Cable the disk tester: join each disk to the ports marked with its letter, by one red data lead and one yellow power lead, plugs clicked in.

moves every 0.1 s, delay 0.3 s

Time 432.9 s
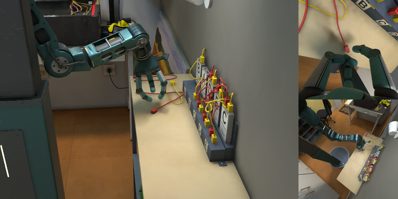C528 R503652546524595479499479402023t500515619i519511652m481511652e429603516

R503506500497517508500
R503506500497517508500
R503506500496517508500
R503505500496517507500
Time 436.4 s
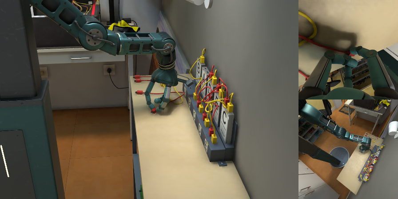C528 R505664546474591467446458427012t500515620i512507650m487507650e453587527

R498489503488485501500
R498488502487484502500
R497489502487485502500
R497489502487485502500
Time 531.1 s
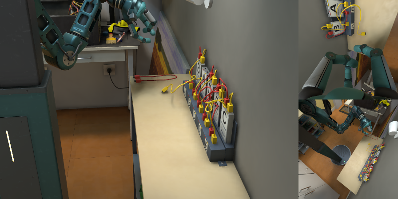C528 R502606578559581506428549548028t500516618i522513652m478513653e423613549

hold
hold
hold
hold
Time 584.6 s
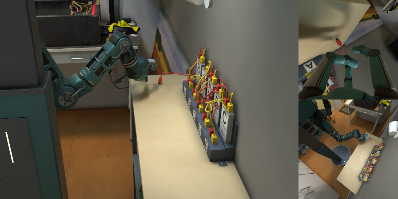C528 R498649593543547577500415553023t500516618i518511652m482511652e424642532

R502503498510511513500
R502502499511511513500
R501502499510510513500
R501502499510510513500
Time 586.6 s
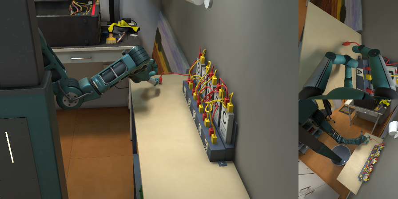C528 R503652590549554569587462468023t500516618i518511652m482511652e431640528

R504501499504506518500
R505501499504506518500
R505501500504506518500
R505501500504505518500
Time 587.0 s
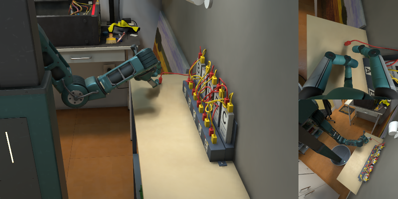C528 R504653590540561568590489458023t500517618i518511652m482511652e436638528

R505502500504505518500
R505502500504506518500
R505502501504506518500
R504502501504506518500
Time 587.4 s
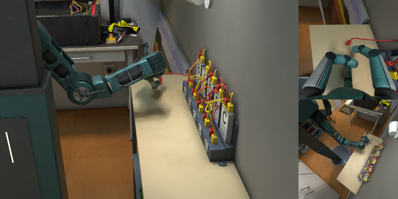C528 R506654589529566569586515450023t500516618i518511652m482511652e441635528

R504502501504506518500
R504502501504506518500
R505502502504506518500
R504503502504505517500
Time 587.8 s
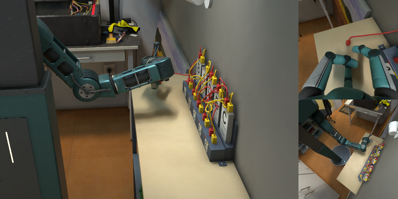C528 R508655590517568572573540445023t500516618i518511652m482511652e446631527

R503502501502503511500
hold
hold
hold
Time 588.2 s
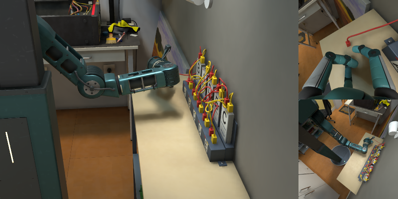C528 R509656591505566575556560443023t500516618i518511652m482511652e450628527

R501501502502503507500
R503502503504505515500
R504503503504506518500
R503503503504506518500
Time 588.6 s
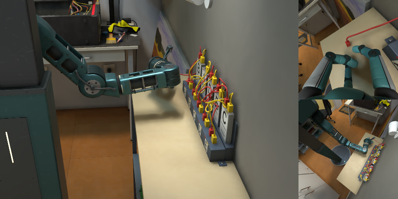C528 R509656591504566575555561443023t500516618i518511652m482511652e451628527

R503502503504506518500
R502503503504506518500
R503503503504506518500
R503503502504506518500
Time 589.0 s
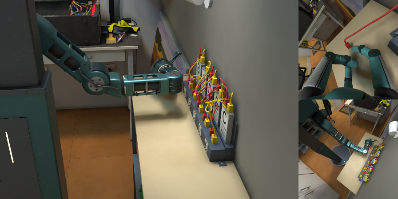C528 R510657592494561579531576444023t500517618i518511652m482511652e454625527

R503502502504506518500
R502502501503505517500
R501502501502504513500
R501501501502503508500
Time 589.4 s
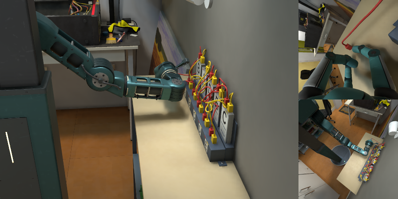C528 R511658593486553583505585447023t500516618i518511652m482511652e458622527

hold
R500500500500500501500
hold
hold
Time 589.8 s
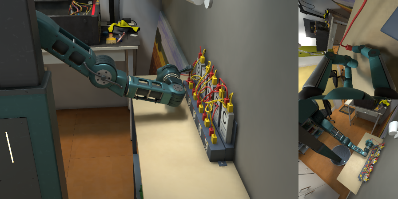C528 R512658594482547586488586451023t500517618i518511652m482511652e460619527

R500500506500501500500
R499500512
R498501513
R498501511499500501500
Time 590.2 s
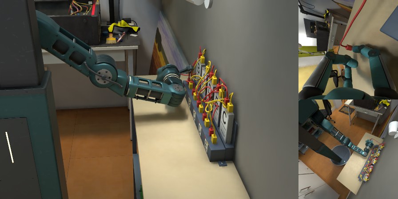C528 R512658594481547586488586450023t500516618i518511652m482511652e461619527

R499500507
R500500504500500500500
R500500502
hold
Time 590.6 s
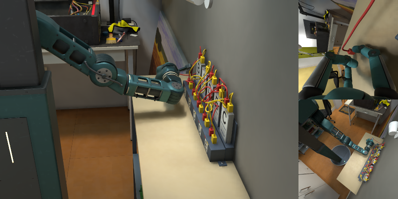C528 R511658599482548586486585450023t500516618i518511652m482511652e460619529

hold
hold
hold
Ri493496500m507496500
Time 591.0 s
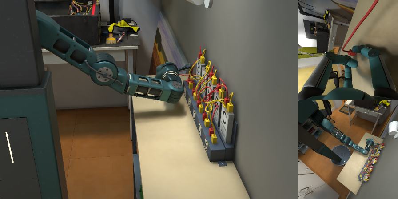C528 R511658600482548586487585450023t500517618i518511652m482511652e461618530

Ri479488488m522488488
Ri478487487m522487487
Ri482490487m518490487
hold
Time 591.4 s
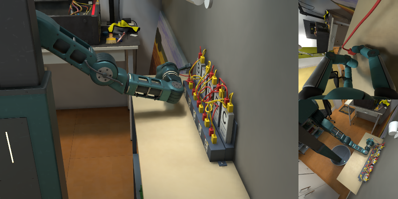C528 R511658600482548586487585450017t500516618i515509652m485509652e461618530

hold
hold
hold
hold
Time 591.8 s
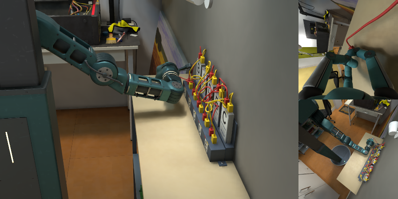C528 R511658600482548586487585450003t500516618i506503647m495503647e460618530

Ri513508506m487508506
hold
hold
hold
hold
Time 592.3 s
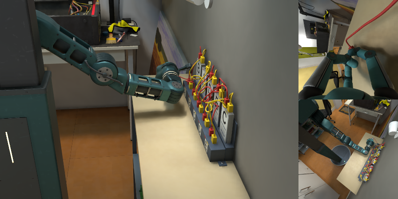C528 R511658600482548586487585450009t500516618i510506649m490506649e460618530

hold
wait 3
R499494500497499497500
R498488499493499493500
R496481493490499490500
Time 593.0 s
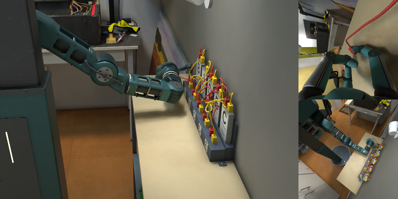C528 R511658600482548586487585450023t500517618i519511653m482511653e461618530

R494475487488499489500
R492471480487500488500
R489470473487502488500
R488472467487505488500
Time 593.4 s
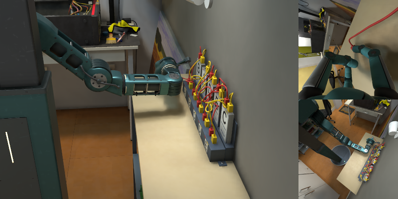C528 R511654599485556581494581442023t500516618i519511653m482511653e454625529

R487474463487507487500
R487476464488509487500
R487479465489511488500
R489482470490512489500
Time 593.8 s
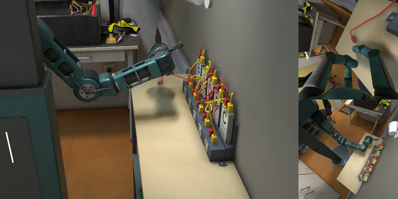C528 R507643587498573568505568427023t500516618i519511653m482511653e446632526

R491485476492514489500
R493489484493513490500
R495493491495511492500
R498496496497507495500
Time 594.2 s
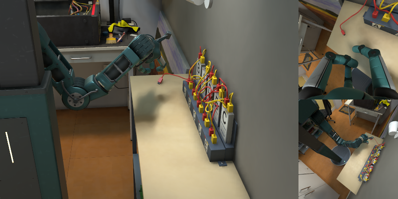C528 R502635572522582554503554416023t500516618i519511653m482511653e437637522

hold
R500499500
hold
hold
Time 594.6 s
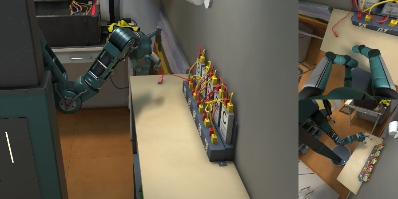C528 R500631567539582542495548412023t500517618i519511653m482511653e431640522

B504500500
B516500500
B531500500
R500501504 B545500501
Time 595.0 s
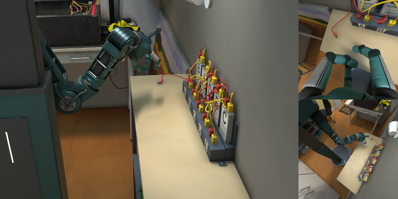C528 R500631567540582542495548412023t500516618i519511653m482511653e431640522

B554500501
B560500501
B560500500
B555500500
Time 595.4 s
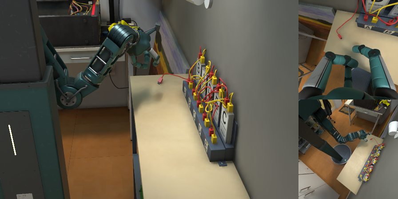C528 R499631578540581543495548412023t500517618i519511653m482511653e430640533

B545500500
B532500501
B517500500
hold
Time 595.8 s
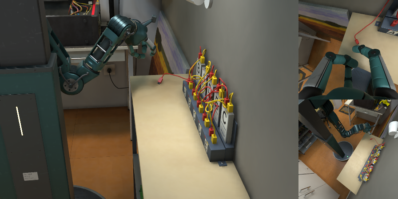C528 R496631603540582542495548412023t500516618i519511653m482511653e428640558

hold
hold
hold
hold
